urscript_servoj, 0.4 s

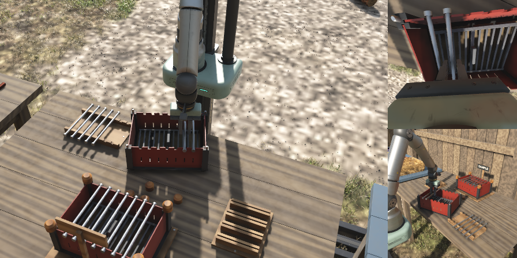R joints -24 26 -4 117 3 37 -4, 456 160 120, 0 0 -100, 38 -92 0, 20. Torso joints 582. Base. Camera 1508 586 1189, -69 -26 -68, -38 93 3
servoj([-0.4265, 0.4506, -0.0698, 2.0466, 0.0465, 0.6455, -0.0639])
rq_move(209)
set_torso([0.582])
set_base([0.000, 0.000, 0.0000])

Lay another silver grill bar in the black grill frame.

servoj([-0.4568, 0.4126, -0.1091, 2.0366, 0.0649, 0.6952, -0.0833])
